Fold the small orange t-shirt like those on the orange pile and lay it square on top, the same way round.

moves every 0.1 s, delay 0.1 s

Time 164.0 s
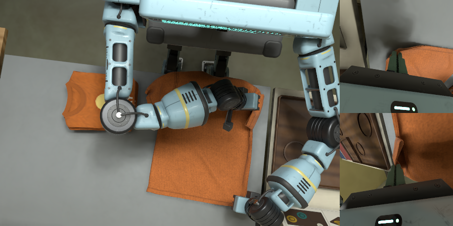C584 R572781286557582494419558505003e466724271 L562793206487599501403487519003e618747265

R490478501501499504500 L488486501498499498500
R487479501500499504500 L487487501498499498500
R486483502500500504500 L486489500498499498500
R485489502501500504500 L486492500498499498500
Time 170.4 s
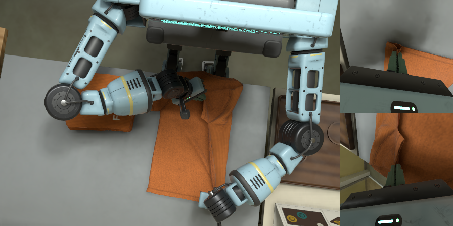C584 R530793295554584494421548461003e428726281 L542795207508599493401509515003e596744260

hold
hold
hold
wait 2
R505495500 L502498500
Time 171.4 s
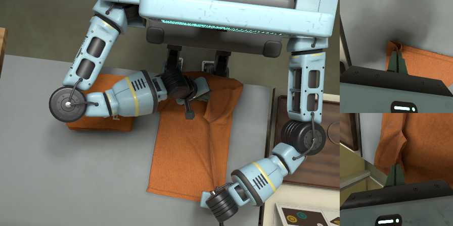C584 R535789294553584495421548463003e432725279 L543794208507600494401508515003e597744260

R516486498502503501500 L505494504502500501500
R513490498502502501500 L503496504502500501500
R509493498502502501500 L502497504502500501500
R505497498501503501500 L500499503502500501500
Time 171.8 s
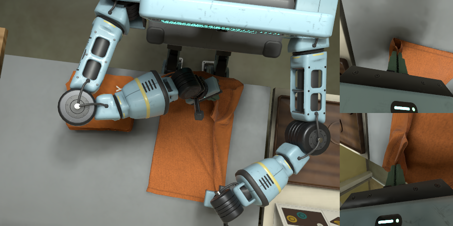C584 R541783294552585495418548468003e440720276 L545791209506600497401506515003e600743260

R501500497501503500500 L499501503502500500500
R496507497502503498500 L496504502
R492514497502503497500 L493507501500500498500
R490517499501502498500e486514505 L492509500
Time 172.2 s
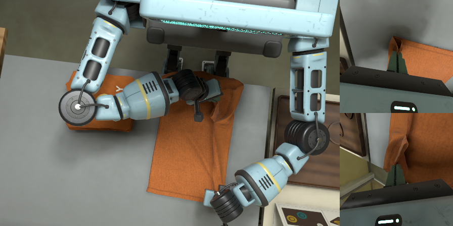C584 R541785293552585495417549473003e440721276 L544792210506600499401506515003e600743260

R490516500500501499500e488511505 L493507500500500499500
R491514500500500499500e488510505 L496505500500500499500
R492512500500500499500e490509505 L497505499
R493509499 L498503499
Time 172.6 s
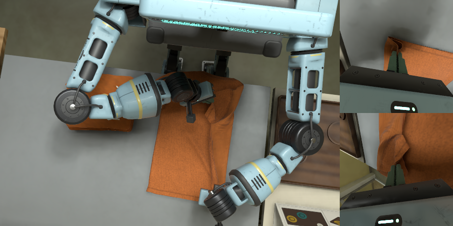C584 R537792292554584495418551474003e434727278 L542795210508600500401508515003e596744260

R495506500
hold
R500501500
L500500500
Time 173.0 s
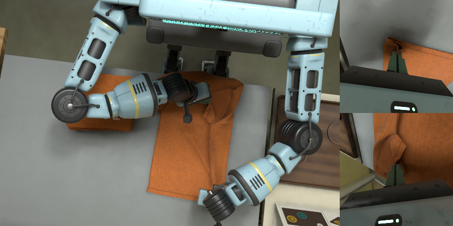C584 R535794292554584494418551474003e432729279 L541796210508600499401508515003e595744260

R500500500 L500501500500500499500
hold
hold
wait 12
R498501501500500500510 L498500499500500500510
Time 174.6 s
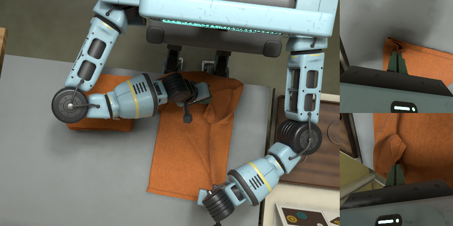C584 R535794292554584494418551474003e432729279 L541796210508600500402508515003e595744260

R497501501500500500512 L497500499500500500515
R496501501 L496499499
R496501501500500500508 L496499499499500500508
R496501502 L496500499
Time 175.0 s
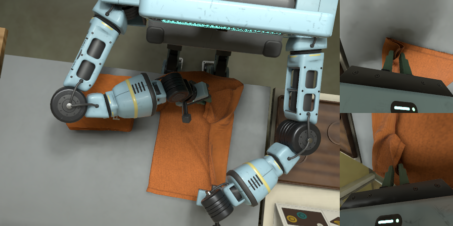C584 R534794292554584494418551474015e431729280 L540796210508600500402508515018e594744260

R497501502 L496500499
hold
R499500500
hold
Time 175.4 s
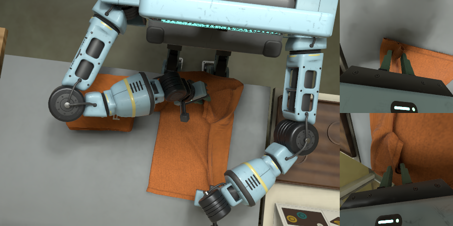C584 R533795293554584494418551474023e429730280 L539796209508600499402509515026e592744260

hold
hold
R496498501 L495500501
R492496502500500500503 L490499501501501501504
R486494503e486491507 L484496501501501502500
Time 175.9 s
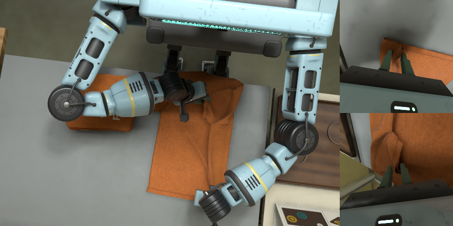C584 R532794293554584494418551474023e428729281 L538796209508600499402508515026e592744260

R482491504501500500500e482487510 L483494501500501503503
R480489502502502502500e481485511 L489493501500504504500
R478487499503504503503e483482513 L495491501500507504500
R478486497503505504500e484479513 L499490501500509505500
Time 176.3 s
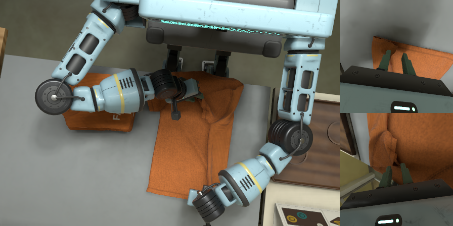C584 R524791294553584495417551476026e421725285 L532794210504600499402504519031e588743260

R478486494503505505500e486476512 L499489502500510505500
R479486492503505505500 L499488502500510505500
R479485490503505505503 L499486503500511505503
R480483487503505505500 L499484504500511505500
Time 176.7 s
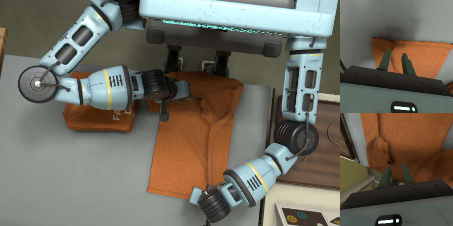C584 R515784292547588494413546485029e414715291 L531789211497600499406497533031e592742260

R481483485503505505500 L500485505500510505500
R482482482503505505500 L500484505500510505500
R482482480503505505503 L501483504500510505500
R485484479503504504500 L500483505500509504500
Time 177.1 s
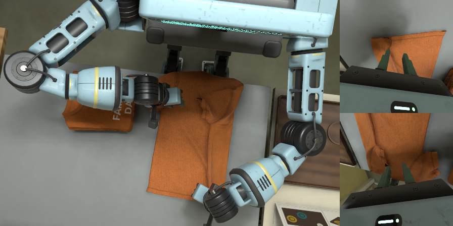C584 R506777285540591495409540493032e409708297 L531782212489599500413491548034e597740259

R488486480503503503500e499489505 L500485505500507503500
R491489484502503503500 L500488504500506503500
R494492489 L501492502500504502500
R498496494500501501500 L500496501501502501500
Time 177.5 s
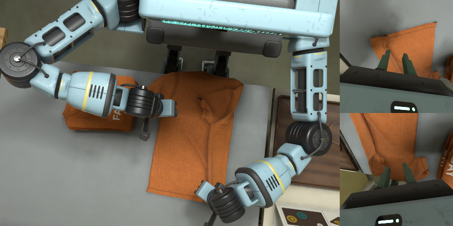C584 R500770277535594497406535500035e408703300 L531775214484599501419486558034e600738259

L500498501
R500500500 L500500500500500500500
hold
hold
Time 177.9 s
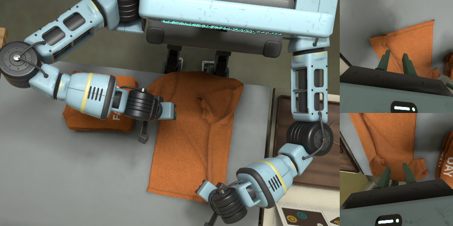C584 R500769276534594497406535501035e408703300 L531774215483598502421485559034e600738259

R498500494500500501500 L504499507
R495501487 L508498515
R493501480501501502500 L512496524
R490501475501501503500 L514495531500499500500
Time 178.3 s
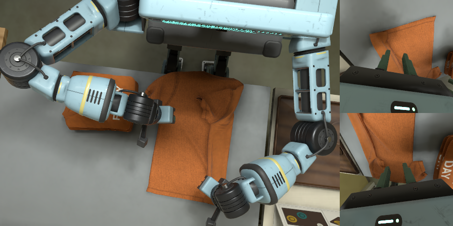C584 R499769272533594497406533501035e408703299 L534773219483599502421485559034e603739260

R488502470500500504500 L514494537501499500500
R488503466500501504500 L513494542501499500500e525502506
R488503467501501504500 L510495543501499500500e523495505
R489503468501501504500 L508496542e519496505
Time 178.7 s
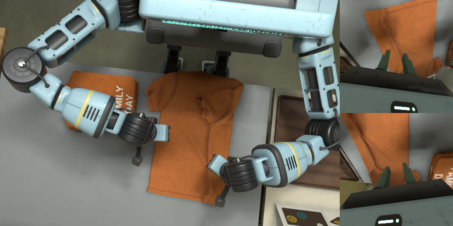C584 R494770258528596498404528503035e410704297 L539771236483598501420485558034e615741262

R490503469500501504500 L505496541501499500500
R491504471500501504500 L503497541501499499500
R492504473500501504500 L502498540501499499500
R494504473499501504500e513498489 L500499539e504494500
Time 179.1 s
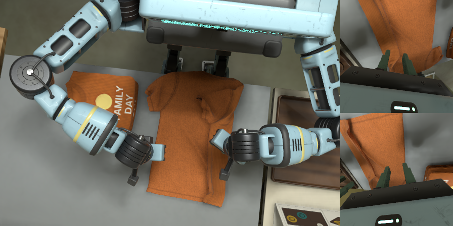C584 R490771245522597498403523504035e415705292 L541769254483599501419485556034e621741264

R496505474499500504500 L494501539501498499500e499489497
R496505475499500503500 L488502539e487494495
R495507476498500503500 L480502539501499499500e475499492
R496509477498500504500 L474502539501499499500
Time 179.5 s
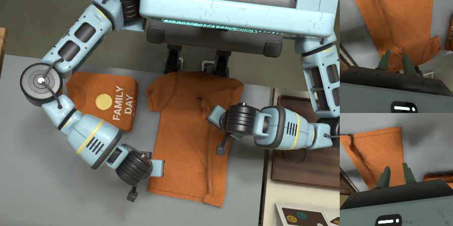C584 R488773234517598497402518505035e421705287 L537770271484599501417486554034e620738263

R497509479498500504500 L470502537500498499500
R497509480498501503500 L468503534500498499500
R497509483499500503500 L467504530e455495495
R498509485499500503500 L468505526500499498500e458486496
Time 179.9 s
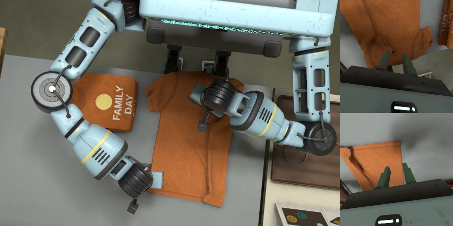C584 R486777225512599495401513505035e427708283 L523771287485599501416487552034e602738259

R498510487499500503500 L469506523500499498500e458487499
R499510489 L468508520500500498497
R499510490 L467511518500500498500
R499510490500500501500 L465514517500500498500
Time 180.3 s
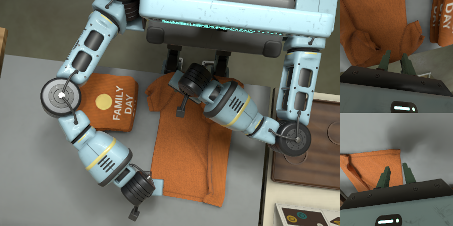C584 R486781219509599494401509504035e431710280 L509774296489599501415490552031e583734259

R499511492 L464517515500500498500
R499511493500500501497 L463518514500500497500
R499510494499500501500 L465518511
R499510496500500501500 L469516507499500499497
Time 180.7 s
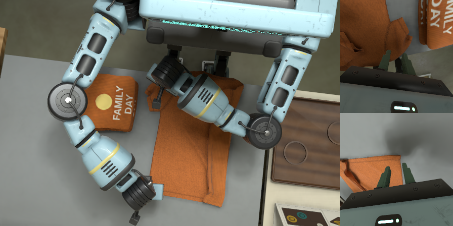C584 R485786216508600495400508504032e434714278 L493781303493600501414494551031e565736264

R500507498500501501500 L477512504499500499500
R501505499 L484509502500500499500
L492505501
hold
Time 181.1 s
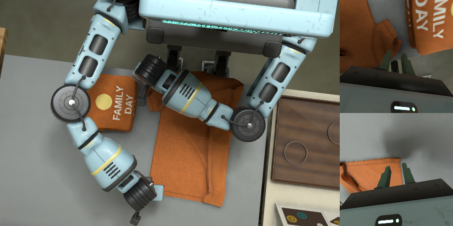C584 R485789215507600494400507505032e436715277 L484787304496600501414496551028e554738269

hold
hold
hold
R499503500 L499503500
R499506501 L499507500
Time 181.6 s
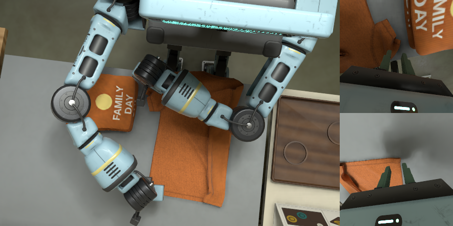C584 R485789215507600494400507505032e436716277 L483787304495600501414496551028e554738269

R499510501 L498513500
R500513501500499500500 L497516500
R500514501 L497517500
R500513501 L498517500
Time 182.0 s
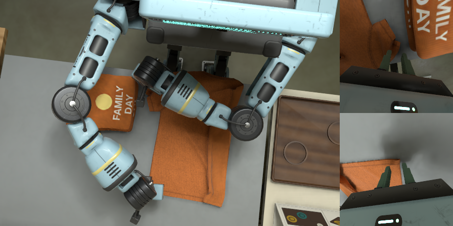C584 R485793215507600494400507505032e436718277 L483792304495600501414496551028e554741270

R500511501 L498514500500500501500
R500508501 L499509501
L500504500
R500501500 L500501500
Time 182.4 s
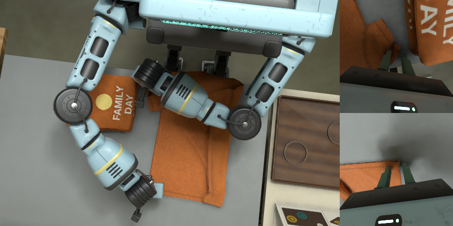C584 R485798215507600494400507504032e436720277 L482798304495600501414495551028e554744270

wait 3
R500501500 L499501500
R500502500
R500502500 L500502500
R500502500 L500502500
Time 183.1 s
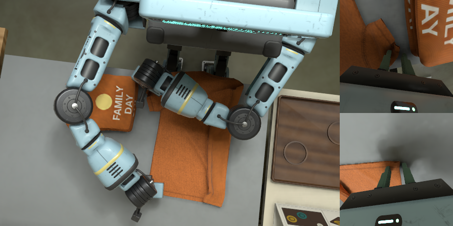C584 R485799215507600494400507504032e436721277 L482798304495600501414495551028e554744270

R500502500 L500502500
R500502500 L500502500
R500502500 L500502500
R500503500500500500496 L500502500500500500496
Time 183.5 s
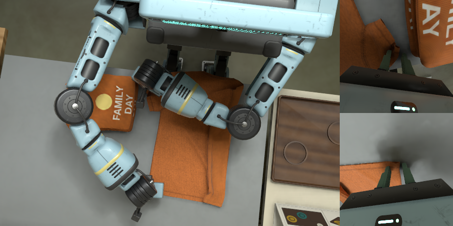C584 R485799215507600494400507504032e436721277 L482799304494600501414495551028e554744271

R501503500 L501502499
R503502500500500500493 L502502499500500500495
R504502499 L502501499
R504502499500500500492 L502501499500500500495
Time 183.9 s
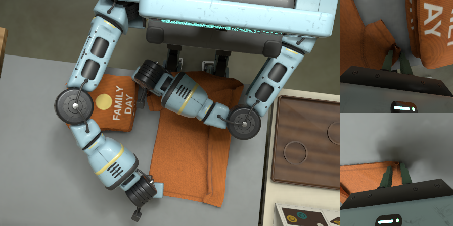C584 R485799215506600494400506504023e437721277 L482800304494600500414495551021e554745270

R503502500 L502502498
R502502500500500500497 L502502498500500500495
R503502500 L502502498
R503502500500500500494 L502502499500500500495
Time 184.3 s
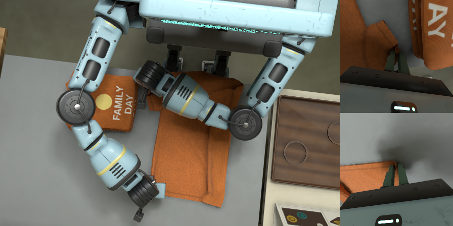C584 R487799215506600494400507504012e438721276 L483800304494600500414495552011e555745270

R504502500500500500494 L503502498500500500495
R504502500 L503502498
hold
R502502500 L501502499
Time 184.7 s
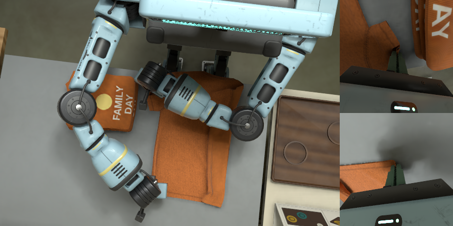C584 R488799215506600494400507504003e439721276 L484801303494600500414495552003e556745269

hold
hold
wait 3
R501501500 L501497499500499500500
R501499500 L501492499
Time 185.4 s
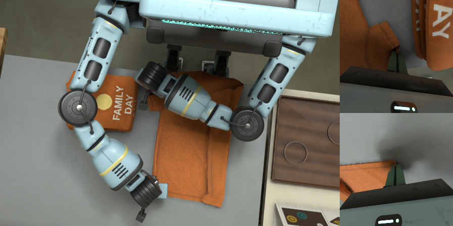C584 R488799215506600494400507504003e439721276 L484801303494600500414495551003e556745269

R502496500500500501500 L501485500500498500500
R502494500 L502480501501496501500
R503492500500500502500 L504476501501496501500
R504491500500501502500 L507476500501496501500
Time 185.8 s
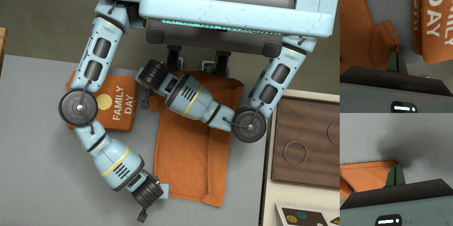C584 R489798215505600494400505504003e439720276 L485794303493600501412494548003e557743268

R505491499500501502500 L508477499501494502500
R505492499 L510477499501492502500
R505492499501501501500 L515478500501492502500
R505492499501501502500 L519480500501492502500
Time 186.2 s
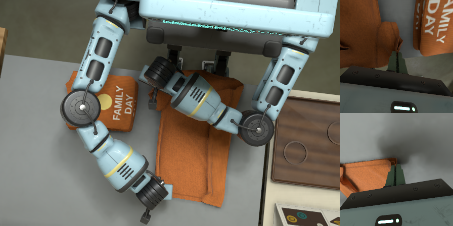C584 R491794215502600494400503505003e442718275 L489783303490600501408490539003e560739266

R507492498 L522482498501491501500
R507493498500501501500 L523484498502491501500
R507494499500501501500 L523487498502491501500
R507495499 L524489499502491501500
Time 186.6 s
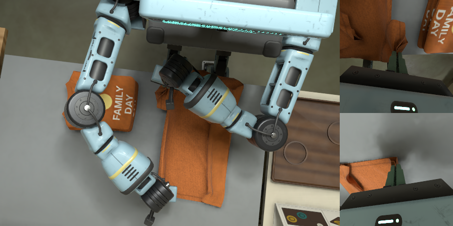C584 R494790214500600495400501507003e445717274 L499775302487599502404487526003e569737262

R508495499 L525489498503491501500
R509495499500501500500 L526491497504491501500
R509496499 L526492497504491500500
R509497499500501500500 L526494497504490500500
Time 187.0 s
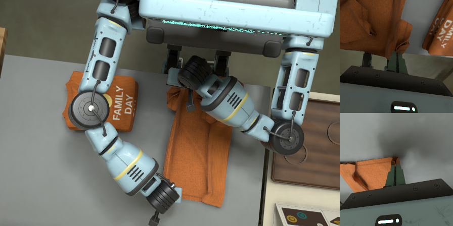C584 R498788214500600495400500508003e448716273 L510771301485599504402484512003e579737260

R509498499500501501500 L526497497504490500500
R509500499 L526500497505489500500
R510502498500501501500 L526504497505488500500
R510503498500501502500 L526508497504488500500
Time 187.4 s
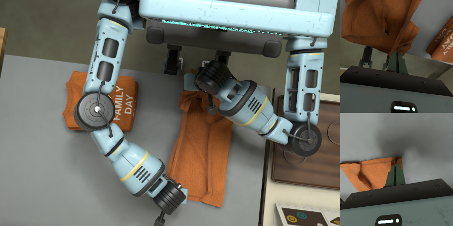C584 R502788213499600495400499509003e451715273 L521770300483598508402484494003e592739259

R510503498500501502500 L525510497504488500500
R510504499500501502500 L524512498504488500500
R508505499 L522514497504489500500
R508505499500501502500 L521516497503490499500
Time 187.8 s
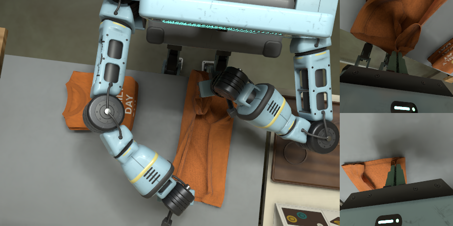C584 R506789213496600495401496511003e457717272 L532775299481598511404484475003e607744261

R507506499 L520518497503491498500
R508507499500501502500 L519519497503491499500
R506508499 L517521497503491499500
R506508499500501502500 L516521497502492499500
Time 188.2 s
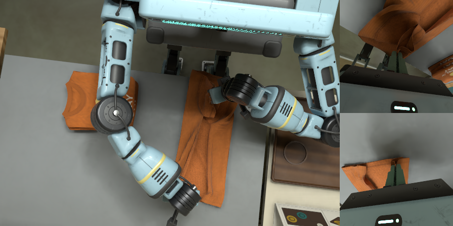C584 R510792212493600495401494512003e462719271 L541783298480597513409487461003e620750267

R504508499 L513520497501493499500
R504507500500500501500 L510517498501494499500
R502506500 L508514498501495499500
R502505500500500501500 L505510499501497499500
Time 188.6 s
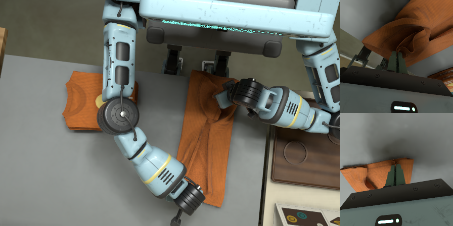C584 R511795212491600495401492513003e466721271 L547791297481597513413489452003e630754272

L502505499
L501501500500499500500
L500500500
hold
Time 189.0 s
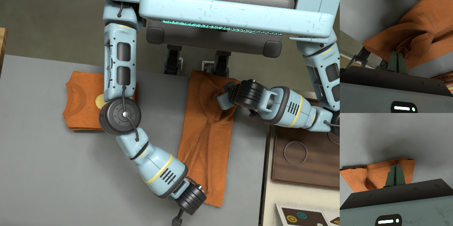C584 R512796212491599495401491513003e467722271 L548793296481597513414490450003e632756274

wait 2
L498497500500501500500
R500499500 L496493501499502501500e495494495
R499497500 L494489501499504501500
R499496500500499499500 L492486501499505501500
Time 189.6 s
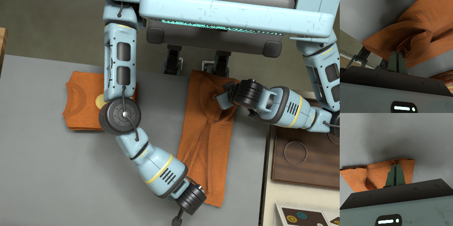C584 R512796212491599495401491513003e467722271 L547792296480597513414489451003e631755273

R499496500 L489484501498505501500
R499496500 L487483501498505500500
R498496500 L486483502498506500500
R498496501501500499500 L484484502498507501500
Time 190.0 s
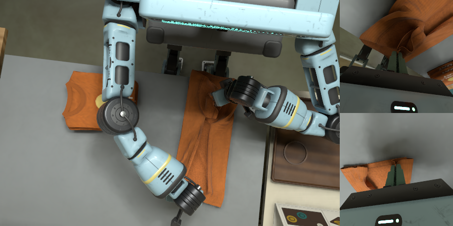C584 R511794212492600495401492512003e466721271 L542785297481597512410487458003e624751268

R498496501 L484485502498507501500
R497495500 L482485502498507501500
R497495500 L479485503498507501500
R497495501 L477485503498507501500
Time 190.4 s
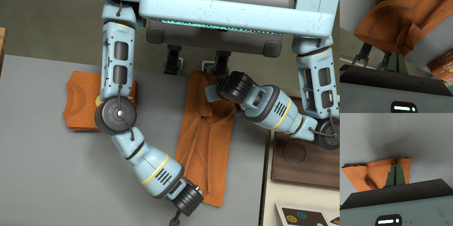C584 R510792212492600496401493512003e464720271 L535778298480597511406485468003e613747264

R497496501 L478487502498507501500
R497496501 L481490502498507502500
L490495502499505502500
L499501500
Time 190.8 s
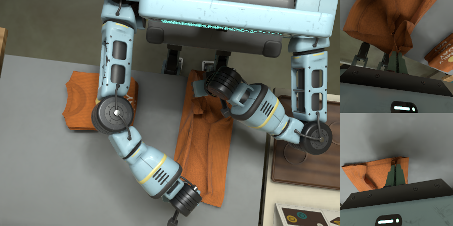C584 R509791213493600496401493512003e463718271 L525772299480597510404482479003e601744260

R503502500 L510509499501498502500
R505503499 L518515498502495502500
R506504499 L520517497503494501500
R505504499 L518517497503494501500e529509510
